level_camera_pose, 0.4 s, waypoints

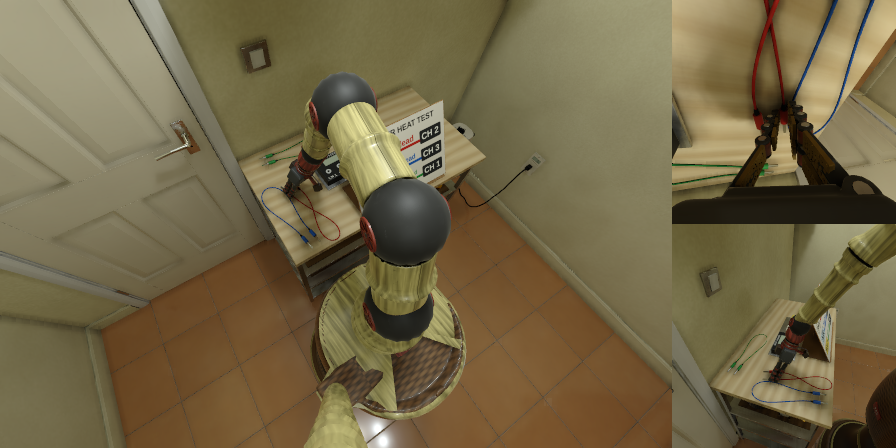R -178 933 609, -41 91 6, -63 -23 -74, 12. Base. Camera 957, 0 90 45, 100 0 0
R455733402459591506437477426012 B500500500

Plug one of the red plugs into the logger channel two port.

R458722402465593491449473418000
